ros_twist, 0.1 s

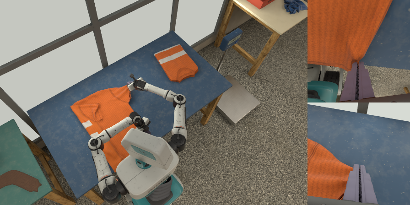R 728 -330 61, 68 2 -73, 2 -100 -1, 2. L 256 -189 48, -39 -21 -90, 37 -93 5, 2. Base. Camera -229 217 1684, 37 -32 -87, -62 -79 3

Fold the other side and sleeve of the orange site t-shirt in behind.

right_twist: {linear: {x: -0.018, y: 0.024, z: 0.060}, angular: {x: 0.00, y: 0.00, z: 0.00}}
right_gripper: {position: 0.000}
left_twist: {linear: {x: 0.000, y: 0.000, z: 0.019}, angular: {x: 0.00, y: 0.00, z: 0.00}}
left_gripper: {position: 0.002}
cmd_vel: {linear: {x: 0.000, y: 0.000}, angular: {z: 0.00}}
